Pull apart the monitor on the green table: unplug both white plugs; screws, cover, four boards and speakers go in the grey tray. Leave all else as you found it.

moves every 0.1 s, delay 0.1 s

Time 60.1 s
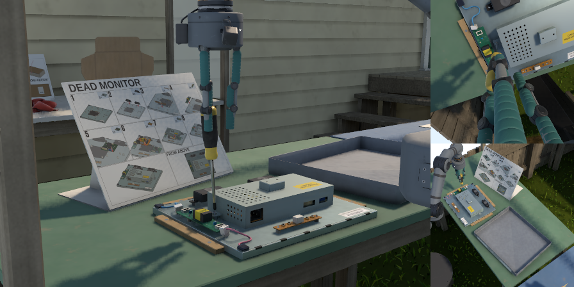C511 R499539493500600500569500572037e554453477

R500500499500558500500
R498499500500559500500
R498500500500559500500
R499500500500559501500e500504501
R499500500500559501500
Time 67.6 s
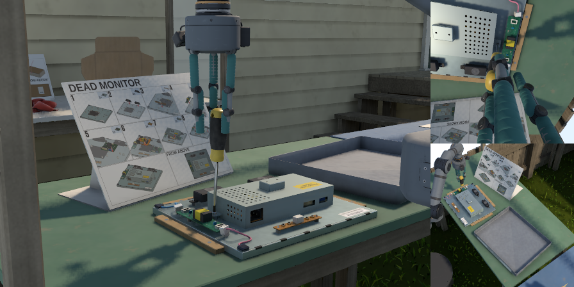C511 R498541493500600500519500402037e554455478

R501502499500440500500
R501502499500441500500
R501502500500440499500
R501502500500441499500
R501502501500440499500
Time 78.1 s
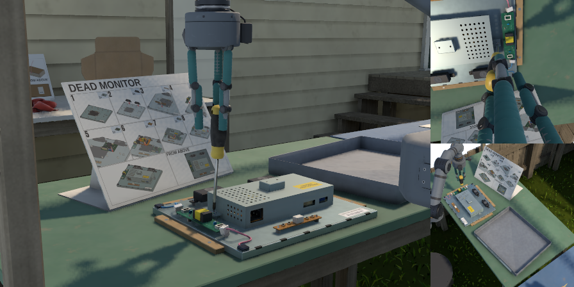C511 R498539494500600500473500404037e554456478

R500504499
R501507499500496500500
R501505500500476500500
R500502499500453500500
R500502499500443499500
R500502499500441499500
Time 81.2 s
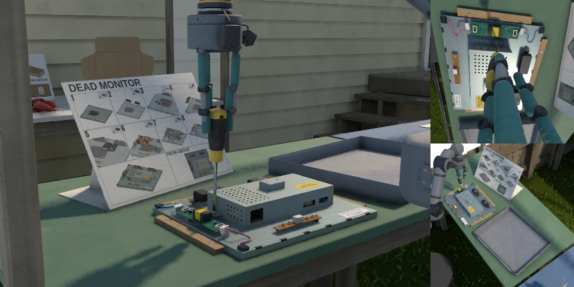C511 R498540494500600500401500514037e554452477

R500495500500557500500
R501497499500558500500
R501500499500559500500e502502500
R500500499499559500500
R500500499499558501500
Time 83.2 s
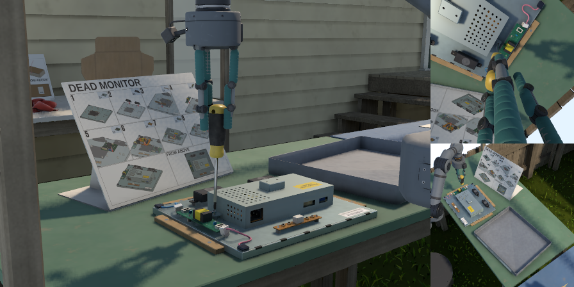C511 R498539493500600500514500401037e554455478

R499500501500533500500
R499500500500512500500
hold
hold
R501503500e503503500
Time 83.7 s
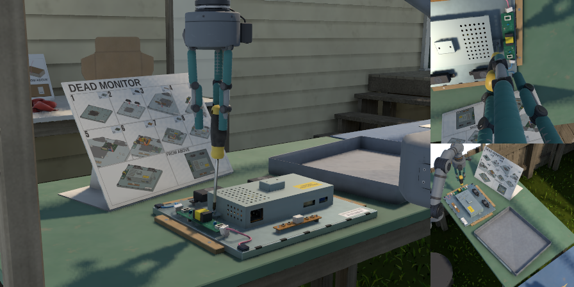C511 R498539494500600500472500404037e554455478

R501506500500496500500e501505501
R500505500500475500500e500502500
R500502499500453500500e501498499
R500502499500443500500
R500502499500441500500
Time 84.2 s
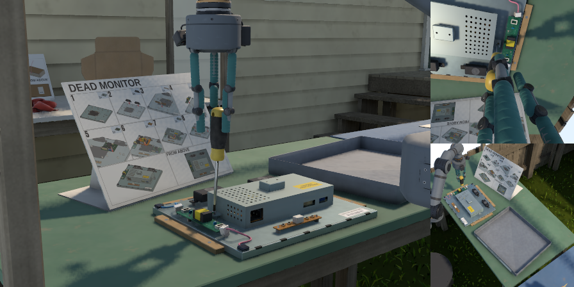C511 R498540493500600500520500402037e554455478

R501502499500441500500
R501502499500440500500
R501502500500440500500
R501502500500441499500
R501502500500441499500
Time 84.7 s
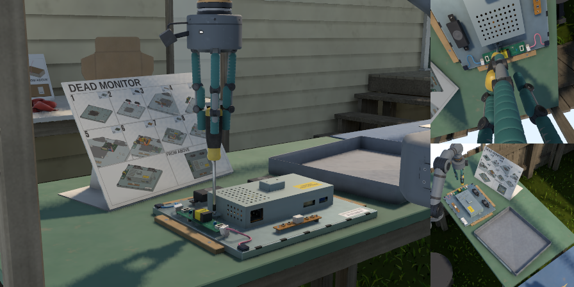C511 R498540493500600500597501475037e554453477

R501502500500440499500e501502500
R501502501500440500500
R501502501500441500500
R500502501500441499500
R500502501501441499500
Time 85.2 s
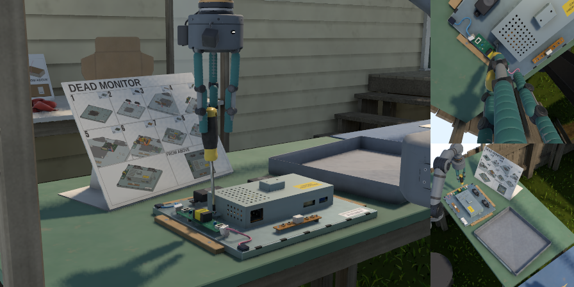C511 R499540493499600500565501576037e554453477

R500502501500441500500
R501502501500441500500
R500502501501440500500
R499502501501441499500
R499502501500441499500
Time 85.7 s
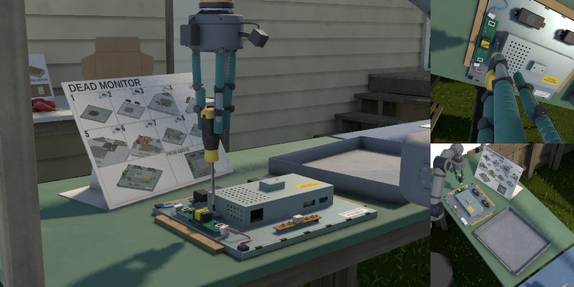C511 R499540494499600500460500592037e554452477

R499502501500440499500e499504501
R500502500500440500500
R500502500500445500500
R500502500500465500500
hold
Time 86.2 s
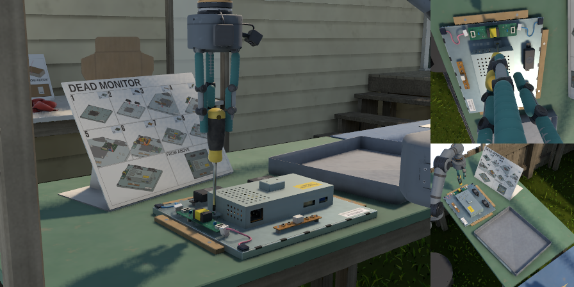C511 R498540494500600500401500511037e554452478

hold
hold
R500485500
R500470498502500501500
R498472488508501504500
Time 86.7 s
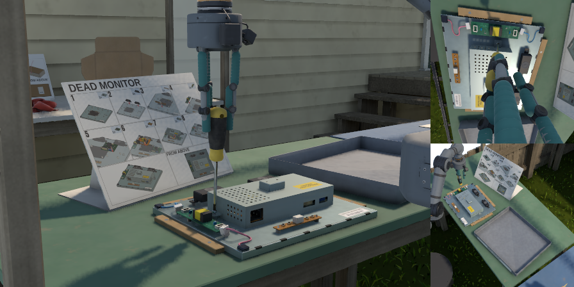C511 R498536494499600500400499507037e555449476

R496485476514503509500
R495499467519505512500
R494509463521505514500
R492516462521504514500
R490520462521502514500e498512460
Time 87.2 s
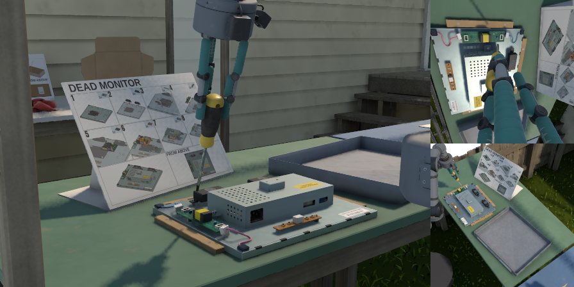C511 R496533479480593532403476509037e565444458

R488526464522500513500e486524455
R486531465523498512500e475536449
R483536468523496509500
R482540471523494507500
R483541475522494506500
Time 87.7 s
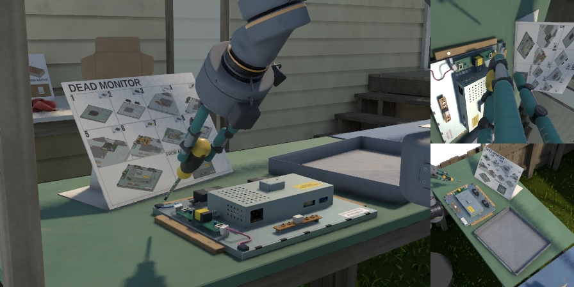C511 R489550460461565565411456491037e552464431

R486539478519494505500
R492534485513496503500
R497529492506498501500
R501525496502499500500
R502524497
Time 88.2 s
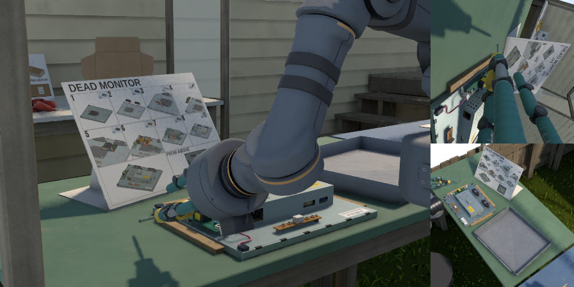C511 R484569451452544576415455473037e543488416

R502520496
R502518497
R502517497e501511499
R502517498
R502516498
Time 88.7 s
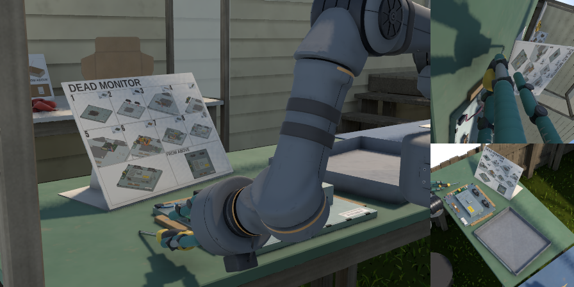C511 R485579449452542577416455471038e542497413

R501514497
R500509498
hold
R500501500
R500501500498500499500
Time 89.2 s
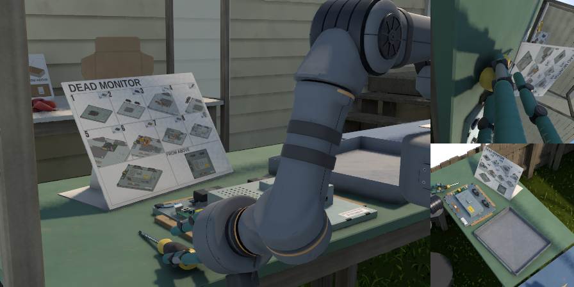C511 R486583449452542577415455472037e542500412

R500501500498500499513
R500500500
R500499500
R500498500
R501497499
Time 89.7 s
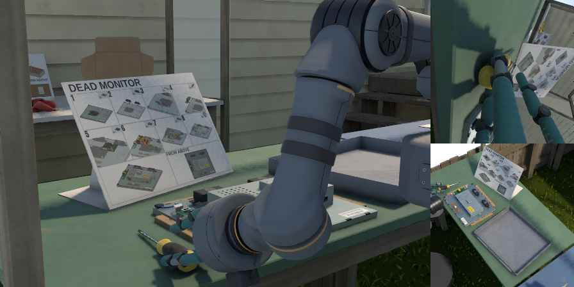C511 R486583449452544576415455472050e542499412

R504487493
R508475489499501500500
R509471494494505503500
R509474507488511506500
R506481524479517509500
